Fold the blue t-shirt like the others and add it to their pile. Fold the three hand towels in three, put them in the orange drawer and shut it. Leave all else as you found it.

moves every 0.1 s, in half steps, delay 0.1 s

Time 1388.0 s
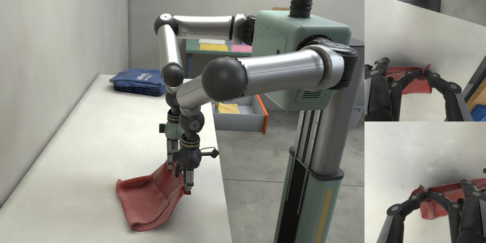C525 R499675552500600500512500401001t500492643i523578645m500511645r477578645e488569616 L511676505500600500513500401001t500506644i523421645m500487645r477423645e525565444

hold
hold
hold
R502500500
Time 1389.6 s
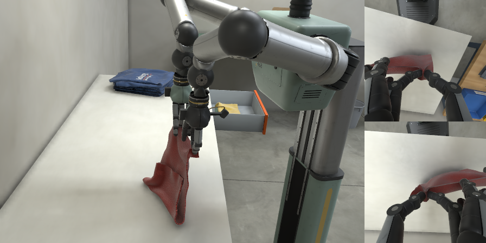C525 R504637554500600500512500401001t500492643i523578645m500511645r477578645e494537621 L516637506499600500512500401001t500506644i523421645m500487645r477423645e533537440

R512422503e528438513 L513422505e531438501
R514424503e534434512 L514424503e536432504
R516422502e533442516 L516422504e537440500
R518422502e531456517 L518422504e534454496
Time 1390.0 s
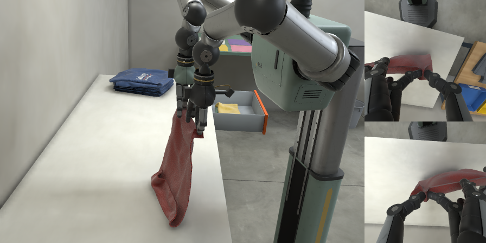C525 R506623555500600500512500401001t500492643i523578645m500511645r477578645e499527623 L518623506500600500512500401001t500506644i523421645m500487645r477423645e539526440

R518422504e533456518 L517424506e532460495
R516424504e543446516 L517424506500500498500e539452501
R516426504e546446515 L516424504e550444505
R518428502e538460515 L518430504e546452505
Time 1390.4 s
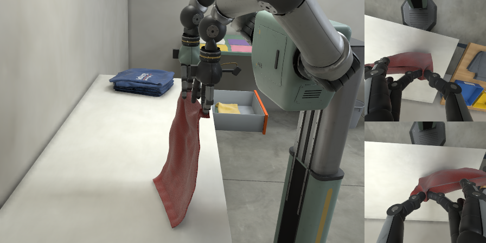C525 R509606555500600500512500401001t500492643i523578645m500511645r477578645e507516627 L521606507500600500512500401001t500506644i523421645m500487645r477423645e547516440

R518436502e528474513 L518438504e534468504
R514446503e522480509 L514446503500500500500e524478502
R510454502e525476508 L509454504e520482503
R508464502e527474506 L510466502e518484504
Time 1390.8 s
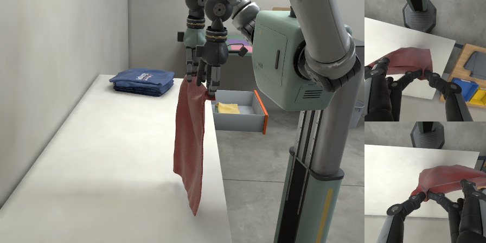C525 R512592556500600500512500401001t500492643i523578645m500511645r477578645e516507630 L524592508500600500512500401001t500506644i523421645m500487645r477423645e557507440

R508474502e526478504 L508474502e519482506
R508482500500500500500e518484502 L508480502e515486506
Re508494502 Le505494503
R504498501 L502498500
